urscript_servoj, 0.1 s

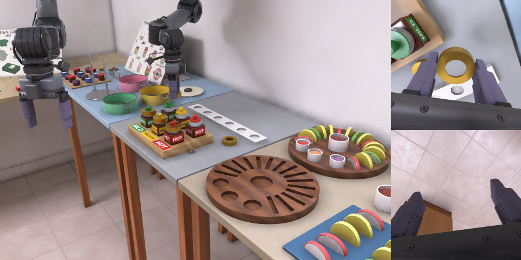R joints 18 2 0 83 13 -98 17, 546 -275 195, 5 0 -100, 50 87 2, 94. L joints -30 14 -39 118 68 -80 39, 175 154 104, 0 0 -100, -92 40 -1, 50. Torso joints 772. Base. Camera 1512 -165 573, -87 26 -42, 30 95 -3
servoj([0.3228, 0.0336, -0.0076, 1.4441, 0.2286, -1.7191, 0.2910]) # right
rq_move(0) # right
servoj([-0.5165, 0.2371, -0.6829, 2.0570, 1.1787, -1.4037, 0.6874]) # left
rq_move(119) # left
set_torso([0.772])
set_base([0.000, 0.000, 0.0000])

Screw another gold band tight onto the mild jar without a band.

servoj([0.3233, 0.0335, -0.0063, 1.4415, 0.2282, -1.7171, 0.2902]) # right
servoj([-0.2694, 0.3936, -0.9497, 2.0440, 1.3907, -1.5740, 1.1771]) # left
rq_move(145) # left
set_torso([0.773])
set_base([0.000, 0.000, 0.0001])
